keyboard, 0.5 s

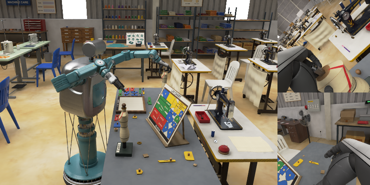R -95 496 1497, 71 70 7, 13 -3 -99, 63, tips 15 -6 125, 15 100 126, 6 44 74. L 256 604 2272, 8 100 4, -100 8 -3, 31, tips 16 -15 107, 16 -79 108, 6 -43 73. Base. Camera 854, 0 33 94, 100 -1 0

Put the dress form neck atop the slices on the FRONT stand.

L> a6 r55 s37
